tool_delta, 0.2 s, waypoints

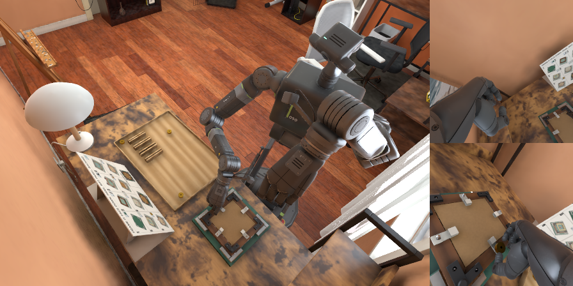R 110 1089 451, 0 100 0, -38 0 -92, 17, tips 17 24 107, 17 69 107, 7 43 73, -10 41 63, -22 40 57. L 174 524 259, 0 100 0, 75 0 66, 6, tips 17 -32 106, 18 -62 108, 6 -43 74, -10 -41 66, -22 -39 59. Base. Camera 1145, 7 81 59, 100 -8 0

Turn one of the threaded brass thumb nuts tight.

R500501499499501443499t500500500i500500500m500500500r500500501l500500501 L500500500500500500499t500500501i500500500m500500500r500500500l500500500 B500500500
